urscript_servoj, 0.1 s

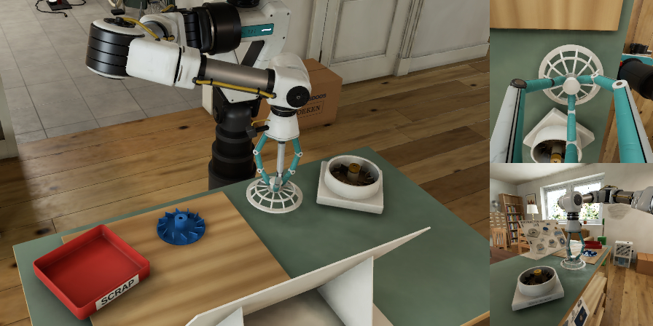R joints 118 39 -110 117 -78 77 98, 426 -78 65, 1 0 -100, -91 41 0, 21, tips 0 -17 198, 15 9 199, -15 9 199. Torso joints 259. Camera 1292 -591 826, -73 36 -58, 40 91 6
servoj([2.0602, 0.6736, -1.9205, 2.0383, -1.3696, 1.3441, 1.7142])
rq_move(224)
set_thumb([0.000, -0.017, 0.198])
set_index([0.015, 0.009, 0.199])
set_middle([-0.015, 0.009, 0.199])
set_torso([0.259])

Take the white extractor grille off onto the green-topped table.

servoj([2.0421, 0.6663, -1.9524, 2.0443, -1.4049, 1.3083, 1.7276])
rq_move(245)
set_thumb([0.000, 0.002, 0.191])
set_index([-0.011, -0.006, 0.188])
set_middle([0.011, -0.007, 0.188])
set_torso([0.258])
